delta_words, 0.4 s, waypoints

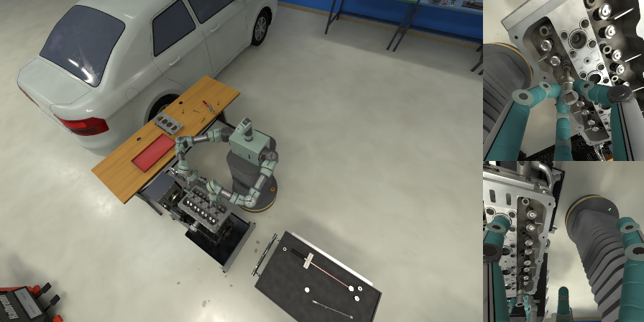R -494 1491 685, 14 99 5, 75 -14 64, 142, tips 0 -82 147, 71 41 147, -71 41 147. L -338 1534 513, -10 98 -15, -53 -18 -83, 14, tips 0 23 146, 8 -6 145, -9 -7 146. Base. Camera 2515, -7 87 49, 100 9 0

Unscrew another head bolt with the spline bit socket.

R right 0t500500500i499500500 L left 2 up 1 tipaway 1 ccw 17 tipleft 3 open 17t500467480i467522466m534524464 B500500500
